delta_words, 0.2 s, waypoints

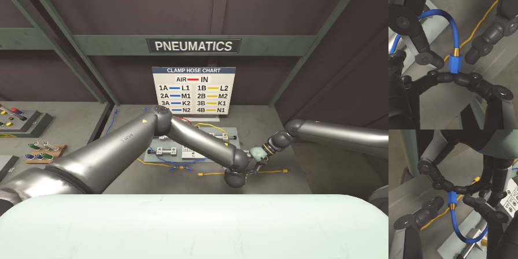R 240 666 189, -66 66 -37, -71 -38 59, 30, tips 0 -24 145, 23 102 129, 0 23 147, -23 102 130. L 218 690 173, 32 91 28, 63 2 -78, 0, tips 0 9 128, 23 -78 145, 0 -6 130, -23 -78 145. Base. Head 0 57. Camera 818, 0 84 54, 100 0 0

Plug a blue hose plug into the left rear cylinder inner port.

R left 1 down 4 tipaway 0 open 1t500500500m500499499r500500500 L right 0 tipaway 0t500483488i500500500m500527476r500500500 B500500500
